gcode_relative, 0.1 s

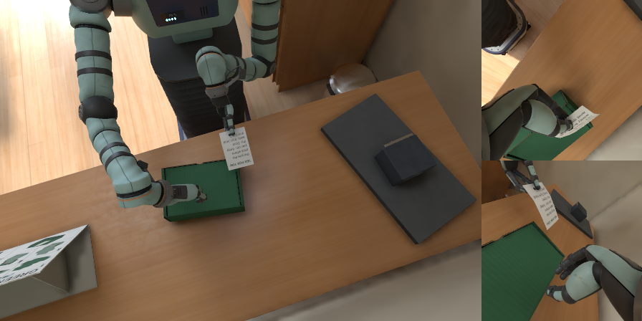R 601 -88 155, 2 -3 -100, 7 100 -3, 22, tips 13 22 105, 17 57 106, 4 57 106. L 434 62 159, 99 6 -12, 12 1 99, 0, tips 11 -32 105, 15 -39 104, 3 -41 105. Base. Camera 825 32 983, -34 4 -94, 20 98 -3

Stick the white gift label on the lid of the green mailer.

T1 G91 G1 X0.0 Y0.0 Z0.0 A0.0 B0.0 C0.0 S22.4
T2 G91 G1 X-3.2 Y-21.1 Z0.0 A0.0 B-0.2 C-0.4 S0.0
